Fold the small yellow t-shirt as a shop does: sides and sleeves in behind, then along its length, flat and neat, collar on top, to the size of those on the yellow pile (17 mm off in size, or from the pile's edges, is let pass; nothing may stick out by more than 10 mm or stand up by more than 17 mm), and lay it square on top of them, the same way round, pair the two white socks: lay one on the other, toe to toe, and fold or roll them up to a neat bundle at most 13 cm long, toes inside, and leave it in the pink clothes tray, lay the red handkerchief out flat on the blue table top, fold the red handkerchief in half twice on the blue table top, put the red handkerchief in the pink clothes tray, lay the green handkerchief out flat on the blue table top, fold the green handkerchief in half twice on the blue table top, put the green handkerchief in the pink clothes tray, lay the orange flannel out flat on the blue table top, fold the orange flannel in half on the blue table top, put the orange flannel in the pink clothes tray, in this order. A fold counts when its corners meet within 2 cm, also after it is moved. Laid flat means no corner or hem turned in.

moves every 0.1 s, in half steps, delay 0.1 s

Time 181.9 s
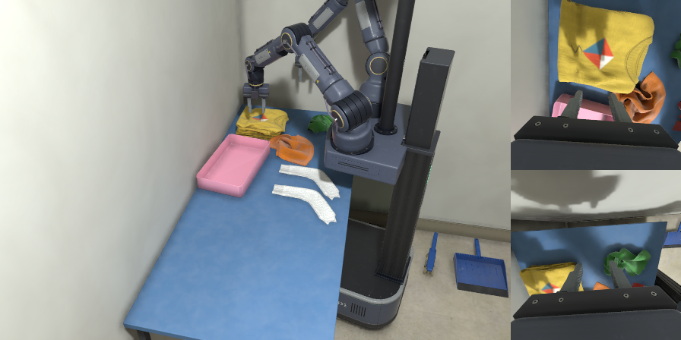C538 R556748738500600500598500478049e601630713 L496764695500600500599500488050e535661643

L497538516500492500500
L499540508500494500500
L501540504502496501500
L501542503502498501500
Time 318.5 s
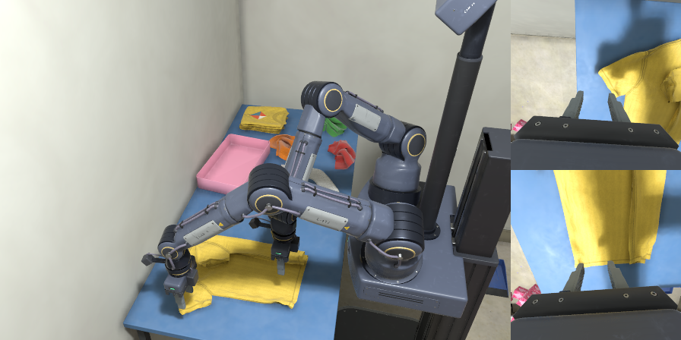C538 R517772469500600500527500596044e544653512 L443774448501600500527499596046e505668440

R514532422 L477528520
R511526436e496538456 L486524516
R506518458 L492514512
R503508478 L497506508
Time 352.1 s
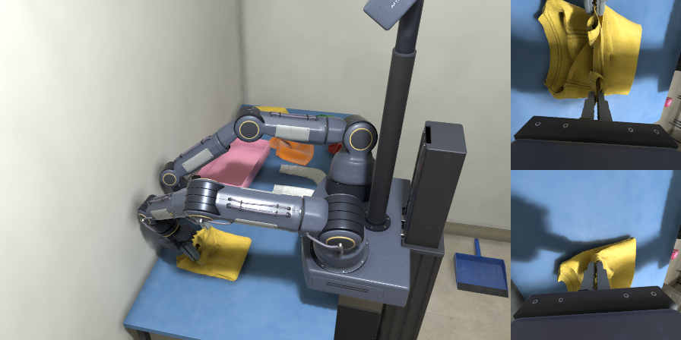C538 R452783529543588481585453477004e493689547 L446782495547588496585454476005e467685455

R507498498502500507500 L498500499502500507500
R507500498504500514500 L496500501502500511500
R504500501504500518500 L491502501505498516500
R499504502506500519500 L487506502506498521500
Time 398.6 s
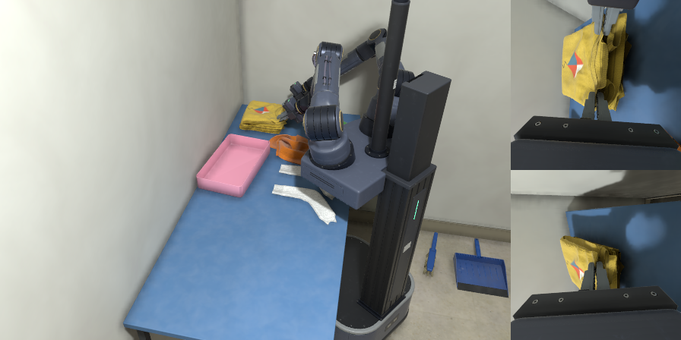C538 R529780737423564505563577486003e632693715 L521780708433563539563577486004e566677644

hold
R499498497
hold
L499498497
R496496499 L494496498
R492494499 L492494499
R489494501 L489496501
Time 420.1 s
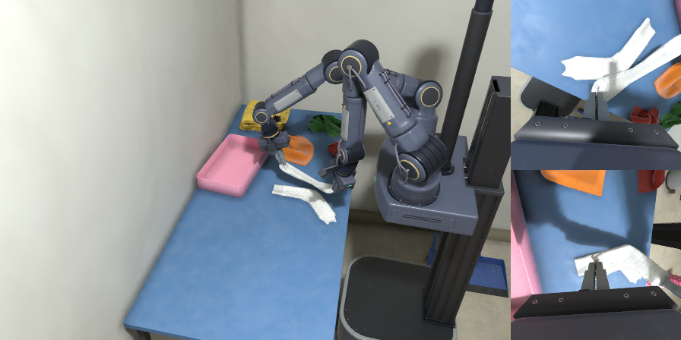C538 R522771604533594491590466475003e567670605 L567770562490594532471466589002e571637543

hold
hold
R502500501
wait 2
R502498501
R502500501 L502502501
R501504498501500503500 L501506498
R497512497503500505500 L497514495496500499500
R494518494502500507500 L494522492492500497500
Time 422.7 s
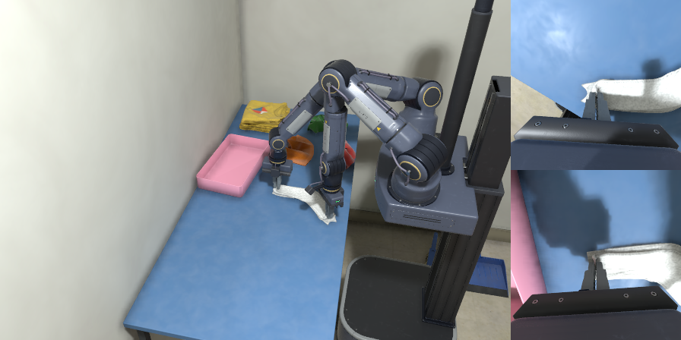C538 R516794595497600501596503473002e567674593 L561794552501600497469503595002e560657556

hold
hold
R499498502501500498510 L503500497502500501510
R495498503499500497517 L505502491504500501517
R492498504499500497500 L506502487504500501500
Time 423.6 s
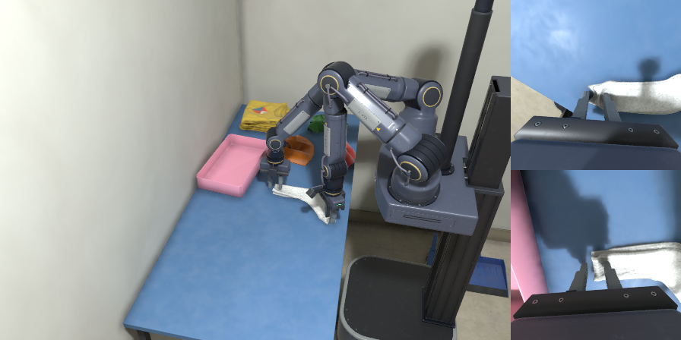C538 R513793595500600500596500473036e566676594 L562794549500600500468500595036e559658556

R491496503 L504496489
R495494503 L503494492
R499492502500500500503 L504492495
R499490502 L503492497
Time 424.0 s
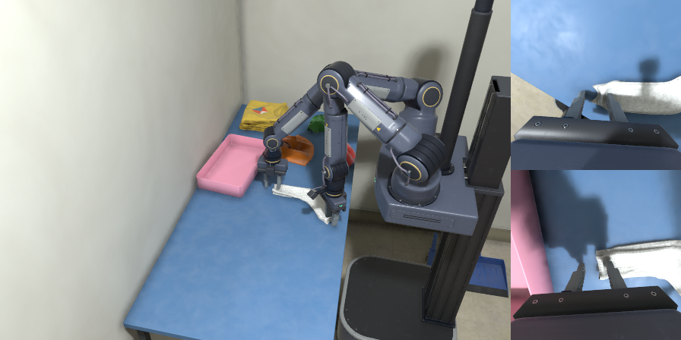C538 R511793596500600500596500473043e566677595 L563793547500600500468500595040e559657555

R500490500 L503490499499500502504
R500488500 L503488499
R500486500 L503486499500500500505
R500484500 L503486499
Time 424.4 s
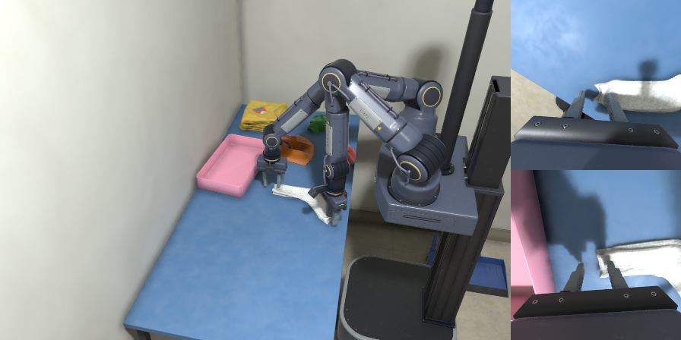C538 R511790596500600500596500473043e566675595 L563791546500600500468500595040e560654554

R500482500500500500503 L502484501500500500506
R502482501 L502482501
R502482501 L502482501
R502488501 L503488499
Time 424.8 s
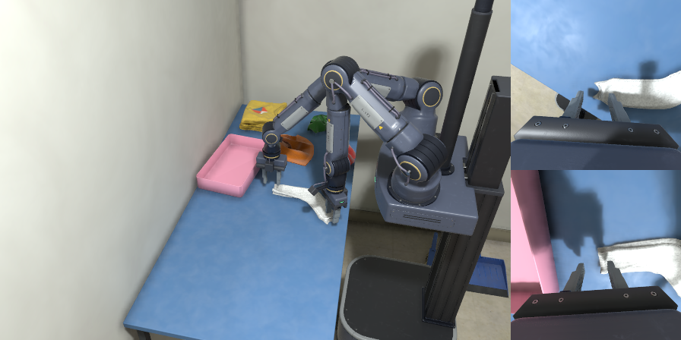C538 R510787596500600500596500473043e567673595 L563788546500600500468500595046e562651552

hold
hold
hold
hold
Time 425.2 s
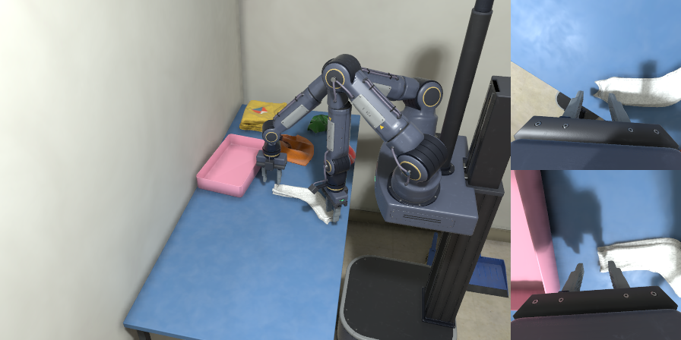C538 R510786596500600500596500473046e567673595 L563787546500600500468500595046e562650551

hold
R506488506 L502502501502500501500
R509474516500498500500 L501504503504500501503
R514460528500494500500 L501506504506500502500
R519452538500492500500 L500506506508500503500
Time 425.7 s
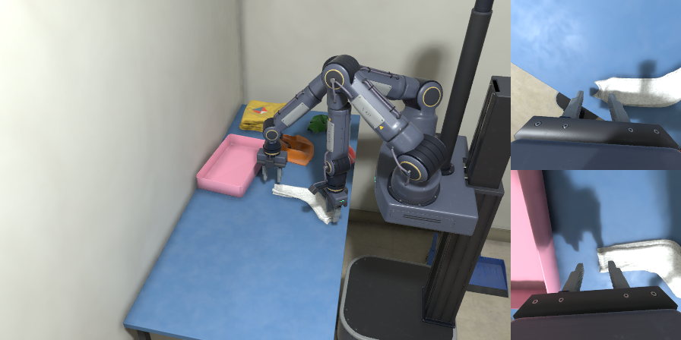C538 R511783598500600500597500474046e568668597 L563788547500600501468499595046e561651551

R522448548500492500500 L500508506508498503500
R524450553500492500500 L501508504508498503503
R528458556500492500500 L499508502508498503500
R530468556500494500500 L499506502
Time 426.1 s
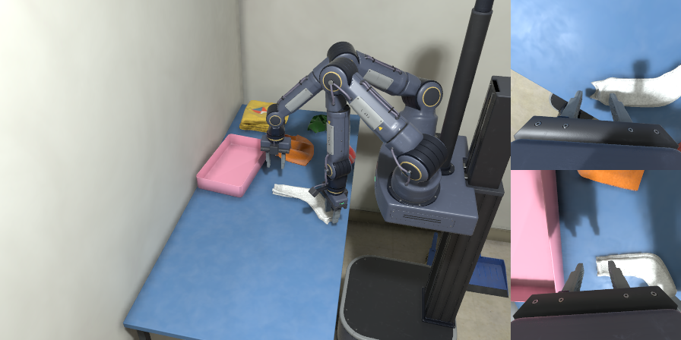C538 R516773608500600500598500480046e573658604 L563790548498600507468493594049e559654552

R531472559500494500500 L502504501
R532476561501494498500 L502504501
R533480564501496498500 L502504501
R534482562500496500500 L502504501
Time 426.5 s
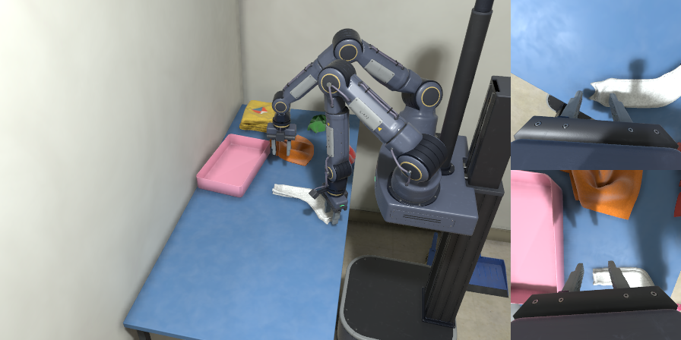C538 R522767621500600500599500484046e577651612 L562791548497600508467491594049e559655552

R537482565500496500500 L502504501
R538484568500494500500 L503504499
R536490567 L501502498
R533494560500496500500
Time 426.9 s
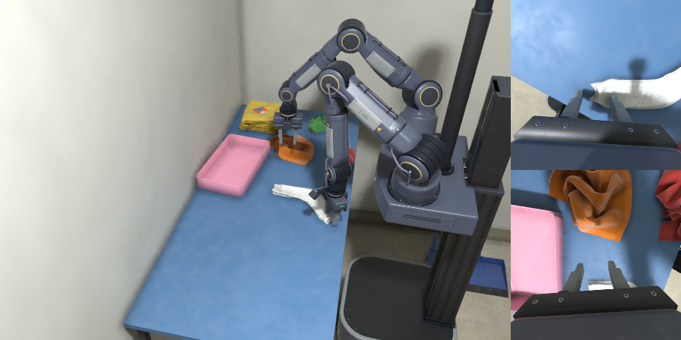C538 R530764636500600500599500488046e581647622 L563792548498600508467492594049e558656553

R526494547 L500500500
R520496534502498501500
R511498516
hold
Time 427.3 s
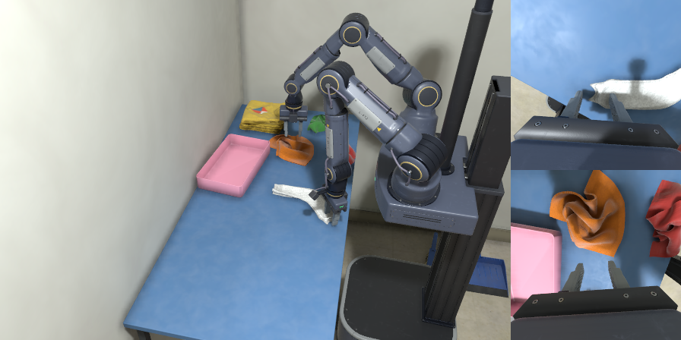C538 R535763645500600500599501490046e584645626 L562792548497600508467492594049e558656553

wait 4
R501498498
hold
hold
hold
L503500499
L503502499
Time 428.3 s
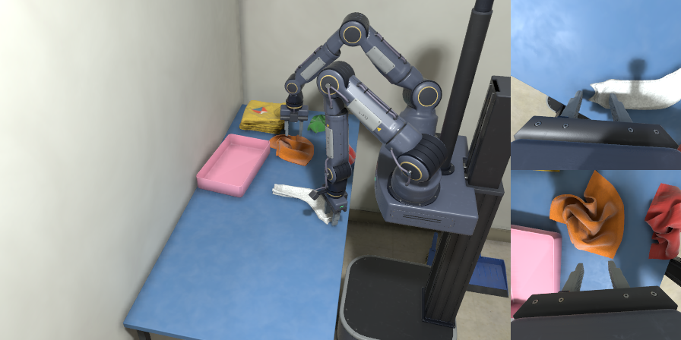C538 R535763645500600500599500489046e584646626 L562792548497600508467492594049e558656553

L503504499
L500504500
L500504500
hold
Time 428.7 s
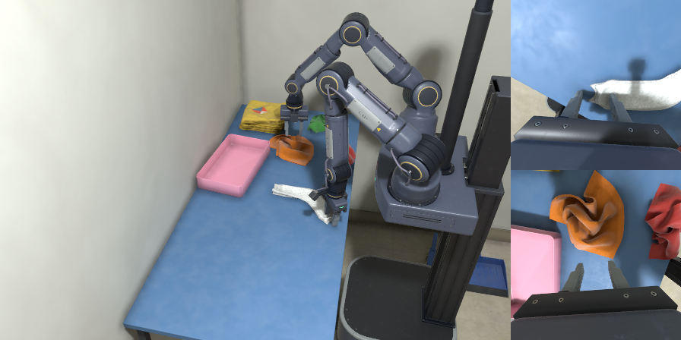C538 R535763645500600500599500489046e584646626 L562793548497600508467492594049e558657554

L503502499
L503504499
hold
L500502500
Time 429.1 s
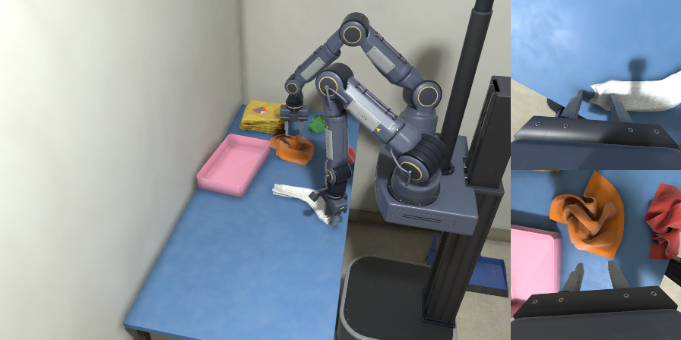C538 R535763645500600500599500489046e584646626 L562794548498600508467492594049e558658554

L500502500
L503504499
hold
hold
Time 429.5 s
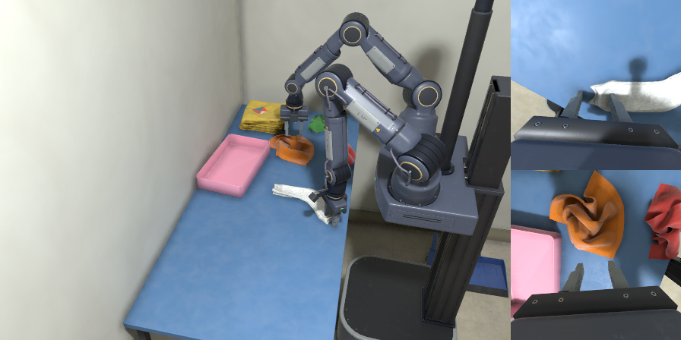C538 R535763645500600500599500489046e584646626 L562795548497600508467492594049e557659555

hold
L500500500502500501497
L499502502
L501502503502500501494
L501502503
L501502503501500503497
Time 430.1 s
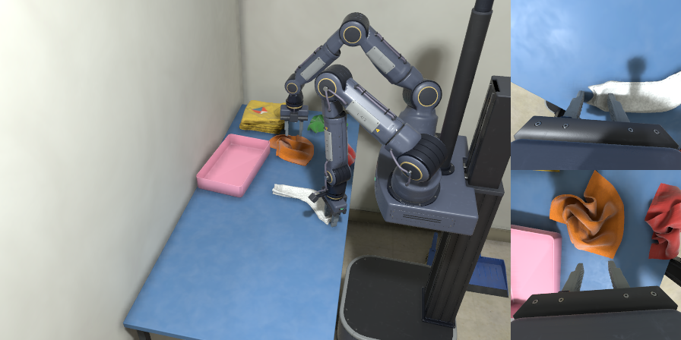C538 R535763645500600500599500489046e584646626 L562795549497600509467490594043e557660555

L499502504
L501502504502500501496
L500502506
L501502504502500501497
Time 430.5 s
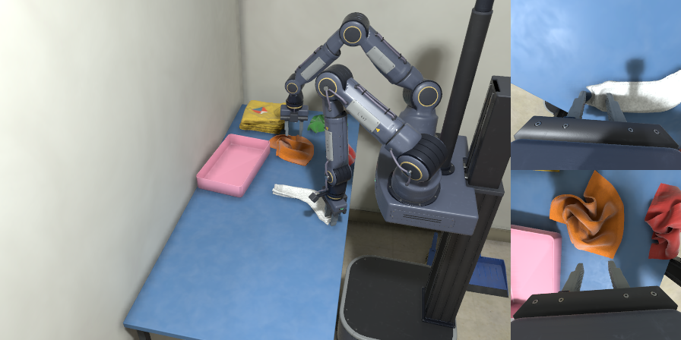C538 R535763645500600500599500489046e583646626 L562795549496599510467490594037e557660555

L500502506
L499502504502500501496
L498502506
L499502504504500501497
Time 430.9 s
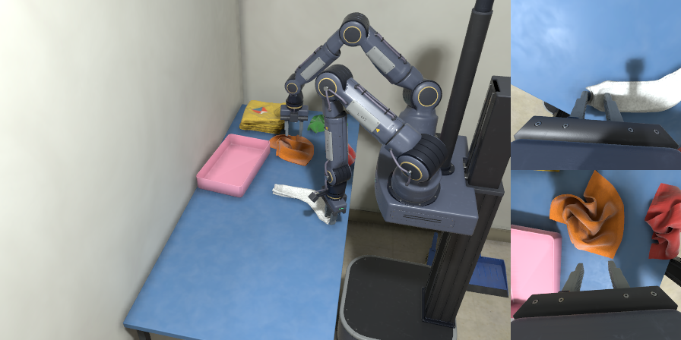C538 R535763645500600500599500489046e584646626 L562795550496599510467489594030e557660555

hold
L501502503502500501497
L501502504502500501500
L501502504502500501496
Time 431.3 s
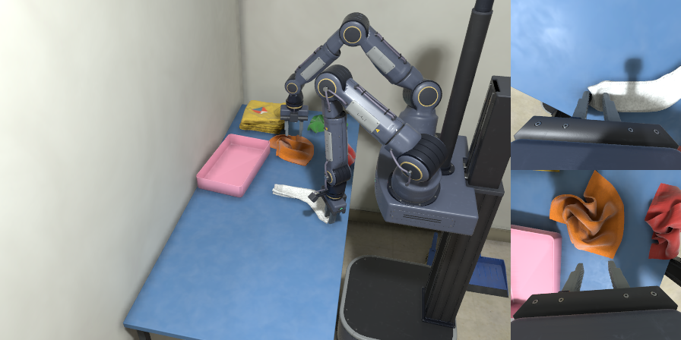C538 R535763645500600500599500489046e584646626 L561795551496599511467488594024e557660555

L500502506
L501502504502500501497
hold
L501500503502500501497
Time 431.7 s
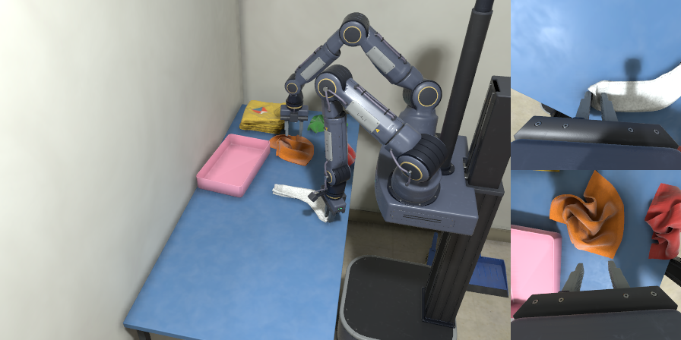C538 R535763645500600500599500489046e584646626 L561795552496599512467487594017e557660555

L501502504502500501500
L499502504502500501493
L499502504502500501493
L502502501500500500495
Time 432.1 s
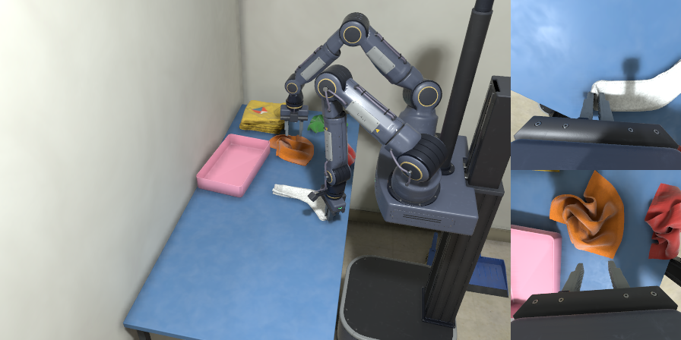C538 R535763645500600500599500489046e584646626 L561795553495599514467485593006e557660555

L503502499500500500500
hold
hold
hold
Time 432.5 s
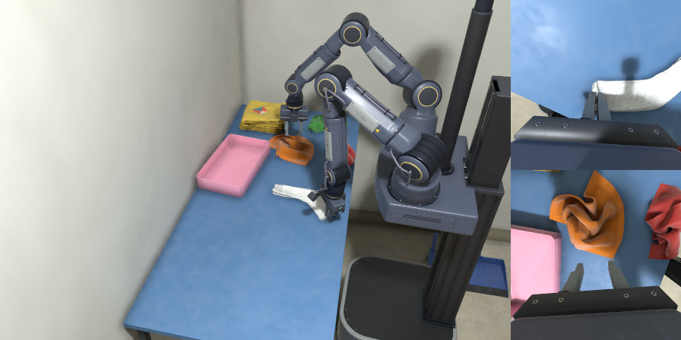C538 R535763645500600500599500489046e584646626 L561795553495599514467485593003e557660555

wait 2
L503496499
L500486500498498499500
L499474504496496499500
L496466505494496498500
L495462509492494497500
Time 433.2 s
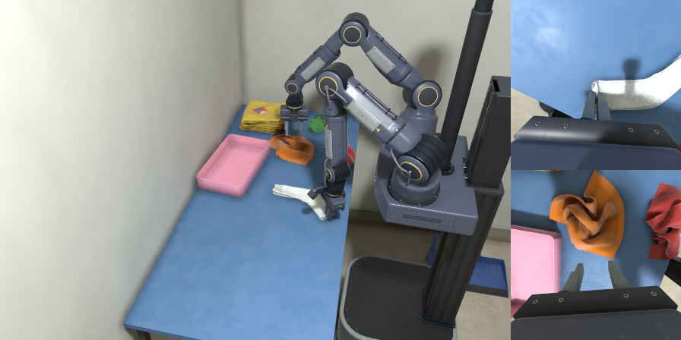C538 R535763645500600500599500489046e584646626 L560791553495599512466487593003e559654552

L492462512491492495500
L487464519489490494500
L483468520487488494500
L482470523485486493500
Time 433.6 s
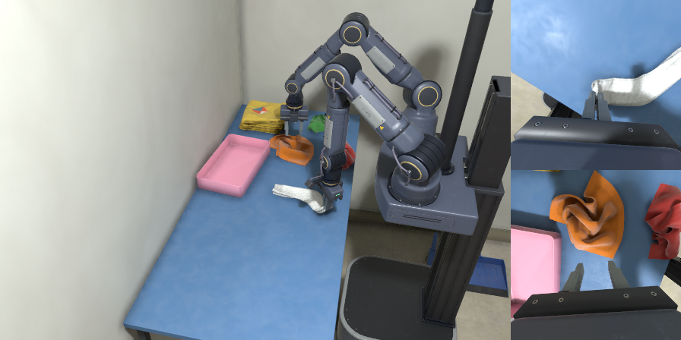C538 R535763645500600500599500489046e584646626 L557783557499600504459496591003e562647547

L481472525485484493500
L480478527487484494500
L480480529487484494500
L477484530488482492500
